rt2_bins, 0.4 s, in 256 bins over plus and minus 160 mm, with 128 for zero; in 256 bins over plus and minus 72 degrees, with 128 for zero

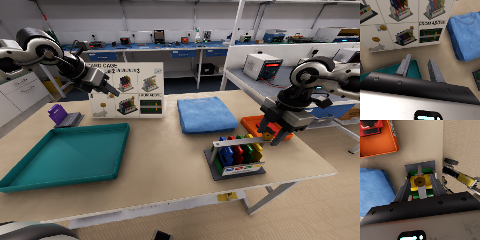R 467 -189 141, 0 0 -100, -89 -46 0, 50. L 462 398 225, 58 -5 -81, -8 -100 0, 44. Base. Head 16 40. Camera 122 23 443, 74 20 -64, 27 -96 0

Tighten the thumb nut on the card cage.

0 126 125 153 128 127 128 139 128 128 128 128 128 128 153 128 128 128 128 128
